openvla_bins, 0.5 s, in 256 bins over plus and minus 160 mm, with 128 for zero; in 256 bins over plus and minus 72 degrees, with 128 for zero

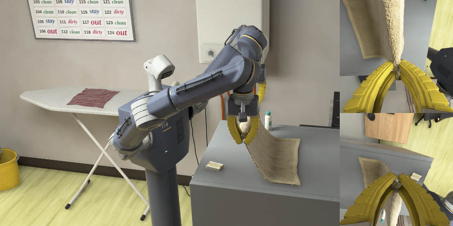R 238 88 1565, 8 89 45, -96 -4 26, 3. L 303 -29 1790, 8 89 45, -97 -4 26, 4. Camera 946, -8 -89 -44

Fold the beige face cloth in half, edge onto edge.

132 130 128 128 128 128 0 132 130 128 128 128 128 2
